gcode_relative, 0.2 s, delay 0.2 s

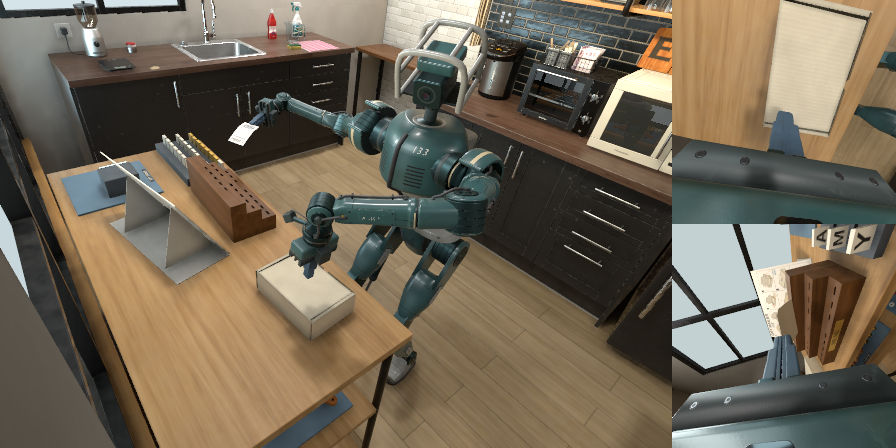R 263 -684 224, 92 36 -18, -17 -7 -98, 0. L 542 118 182, 4 -13 -99, -100 -5 -3, 0. Base. Camera 970 698 875, -53 -61 -60, -79 61 7

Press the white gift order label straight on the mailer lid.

T1 G91 G1 X7.2 Y11.8 Z3.0 A-0.4 B0.7 C0.0 S0.0
T2 G91 G1 X0.0 Y0.0 Z0.0 A0.0 B0.0 C0.0 S0.1
